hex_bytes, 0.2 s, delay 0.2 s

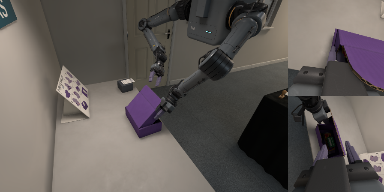R 77 498 932, -27 57 -78, -75 -63 -21, 55. L 83 631 729, -64 70 -31, -47 -4 88, 6. Base. Camera 760, 1 55 84, 100 -2 0

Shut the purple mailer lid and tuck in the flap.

83C82192780E80F7EA69C8008008007F97FC7F2FFF800800800
